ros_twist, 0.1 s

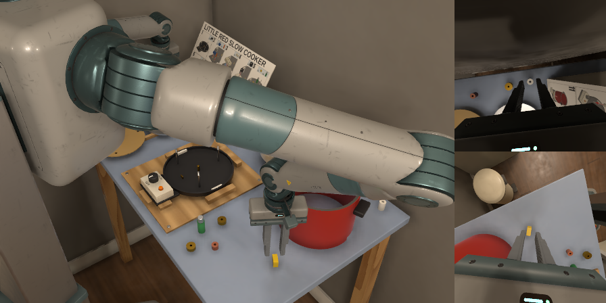R 321 -346 58, 0 0 -100, -63 78 0, 27. L 746 414 63, 4 13 -99, 95 -33 0, 33. Base. Camera -306 -674 961, 62 46 -64, 58 -81 -2

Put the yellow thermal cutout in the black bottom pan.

right_twist: {linear: {x: 0.000, y: 0.000, z: 0.000}, angular: {x: 0.00, y: 0.00, z: 0.00}}
right_gripper: {position: 0.027}
left_twist: {linear: {x: 0.000, y: 0.000, z: 0.000}, angular: {x: 0.00, y: 0.00, z: 0.00}}
left_gripper: {position: 0.033}
cmd_vel: {linear: {x: 0.000, y: 0.000}, angular: {z: 0.00}}
